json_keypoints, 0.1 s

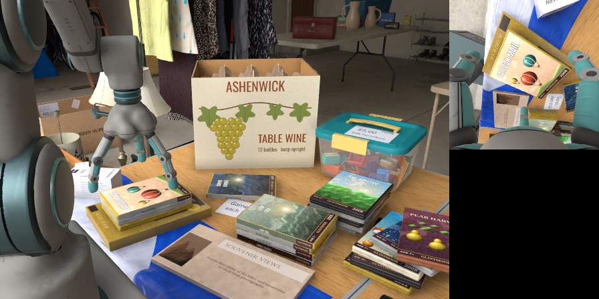R 355 379 124, 0 1 -100, 99 -11 0, 184, tips 0 -103 179, 90 52 179, -90 52 179. Camera -41 -441 548, 58 72 -38, 77 -64 -2
{"arm": {"points": [354.5, 378.0, 243.9, 253.1, 390.2, 123.8, 456.3, 367.2, 124.0], "thumb": [0.0, -103.4, 179.2], "index": [90.2, 51.8, 178.7], "middle": [-89.7, 52.1, 178.9]}}

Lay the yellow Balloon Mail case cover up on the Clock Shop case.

{"arm": {"points": [354.9, 378.5, 286.6, 253.1, 390.3, 166.8, 456.3, 367.1, 166.5], "index": [90.9, 52.2, 178.7], "middle": [-89.6, 52.1, 179.0]}}
